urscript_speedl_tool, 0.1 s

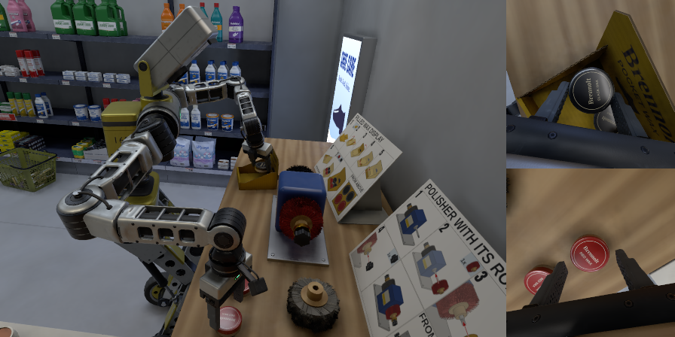R -33 548 440, 0 100 0, -54 0 -84, 71. L 55 539 1121, 22 92 33, 83 0 -55, 61. Base. Camera 600, 2 44 90, 100 -4 0

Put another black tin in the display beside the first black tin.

speedl(in_tool([0.000, -0.003, 0.099, 0.00, 0.00, 0.00]), a=5) # right
rq_move(92) # right
speedl(in_tool([0.002, 0.002, 0.041, -0.03, 0.00, 0.06]), a=5) # left
rq_move(118) # left
set_base([0.000, 0.000, 0.00])
